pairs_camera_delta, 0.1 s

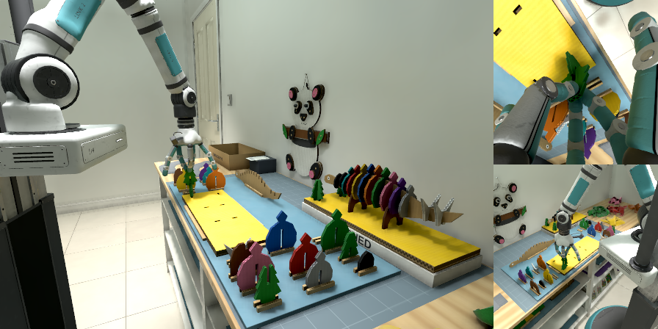R -213 13 987, 2 97 24, -40 -21 89, 2, tips 0 -8 145, 89 -29 145, 6 8 147, -6 8 147, -89 -29 145. Base. Camera 371, -1 -97 -22

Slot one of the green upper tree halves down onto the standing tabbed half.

position x=+0 y=+7 z=+2 rotation rx=-0.1 ry=+0.0 rz=+0.0 grip=+7 thumb thumb_x=+0 thumb_y=+22 thumb_z=-16 index index_x=+1 index_y=+0 index_z=+0 middle middle_x=-12 middle_y=-17 middle_z=-15 ring ring_x=+13 ring_y=-18 ring_z=-15 little little_x=-1 little_y=+0 little_z=+0
